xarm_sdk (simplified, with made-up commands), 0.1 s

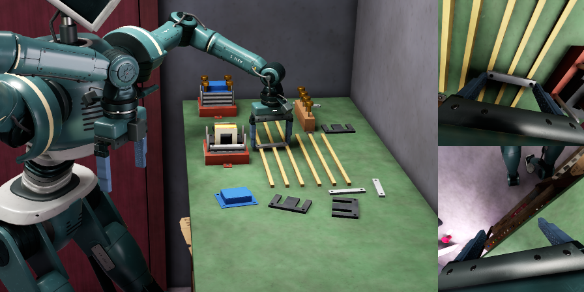R 291 -198 1051, 0 0 -100, 0 100 0, 110. L 286 581 824, 0 1 -100, -77 -64 -1, 97. Base. Camera 986 -1203 1623, -40 83 -39, 90 44 0
right.set_servo_cartesian([291.2, -197.8, 1051.3, 179.9, 0.0, 180.0])
right.set_gripper_position(850)
left.set_servo_cartesian([285.6, 580.8, 823.8, -179.7, 0.4, -50.4])
left.set_gripper_position(746)
base.move(0.0, 0.0, 0.0)

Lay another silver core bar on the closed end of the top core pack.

right.set_servo_cartesian([291.2, -197.6, 1051.5, 179.9, 0.0, 180.0])
left.set_gripper_position(626)
base.move(-0.1, 0.2, 0.0)
